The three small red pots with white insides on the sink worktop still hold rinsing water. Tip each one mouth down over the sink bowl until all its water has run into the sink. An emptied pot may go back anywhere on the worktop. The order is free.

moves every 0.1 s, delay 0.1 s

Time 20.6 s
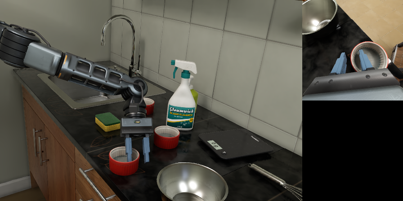C522 R497621435511573432401500483041e407545463

hold
hold
R498498500
hold
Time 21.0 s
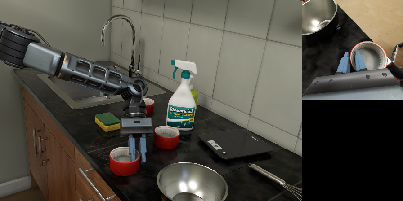C522 R497621435512573432401501483016e406545463

hold
hold
hold
hold
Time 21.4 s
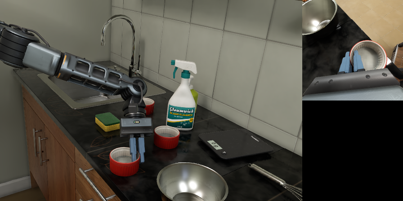C522 R497621435512573432401501483012e406545462

R499491500
R499482501
R498469504
R496460510500498501500e497473493
